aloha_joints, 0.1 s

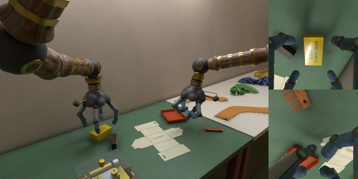R joints 30 45 -94 75 55 -68 -44, 646 -15 58, -1 21 -98, -4 98 21, 14, tips 0 0 179, 35 0 132, 0 34 132, -34 0 132. L joints 68 51 -97 79 52 -77 -74, 638 454 83, 0 -1 -100, 2 100 -1, 123, tips 0 71 179, 72 0 179, 0 -71 179, -71 0 179. Torso joints 596. Base. Camera -136 342 496, 95 -9 -31, -11 -99 -5
[1.192, 0.883, -1.699, 1.375, 0.910, -1.343, -1.288, 0.63, 0.000, 0.071, 0.179, 0.072, 0.000, 0.179, 0.000, -0.071, 0.179, -0.071, 0.000, 0.179, 0.532, 0.789, -1.633, 1.313, 0.958, -1.190, -0.764, 0.07, 0.000, 0.000, 0.179, 0.035, 0.000, 0.132, 0.000, 0.034, 0.132, -0.034, 0.000, 0.132, 0.596, 0.000, 0.000, 0.000]

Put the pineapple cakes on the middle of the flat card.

[1.184, 0.875, -1.699, 1.354, 0.906, -1.330, -1.296, 0.61, 0.000, 0.068, 0.179, 0.069, 0.000, 0.179, 0.000, -0.068, 0.179, -0.068, 0.000, 0.179, 0.532, 0.789, -1.633, 1.313, 0.958, -1.190, -0.764, 0.07, 0.000, 0.001, 0.179, 0.035, 0.000, 0.132, 0.000, 0.034, 0.133, -0.034, 0.000, 0.132, 0.596, 0.000, 0.000, 0.000]
